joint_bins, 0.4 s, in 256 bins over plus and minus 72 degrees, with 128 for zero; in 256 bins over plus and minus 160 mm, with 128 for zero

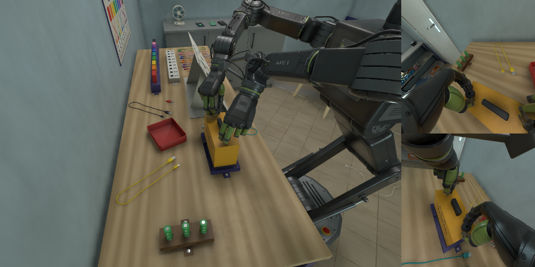R joints 105 40 -110 100 98 -40 21, 510 -71 146, -12 14 -98, 75 66 0, 19, tips 15 30 124, 23 63 125, 6 64 125, -10 43 56, -22 42 51. L joints 111 13 -114 100 76 -91 142, 509 67 147, 13 -9 -99, -58 -81 0, 19, tips 15 -30 124, 24 -64 125, 7 -65 126, -10 -43 56, -22 -42 51. Torso joints 376. Base. Camera 671 503 566, -13 -73 -67, -98 18 0

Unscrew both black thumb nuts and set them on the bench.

129 128 128 128 128 127 128 9 128 128 128 128 128 128 128 128 128 128 128 128 128 128 128 129 128 129 128 129 127 127 11 128 130 128 128 127 129 127 127 128 128 128 128 128 128 128 128 128 128 128
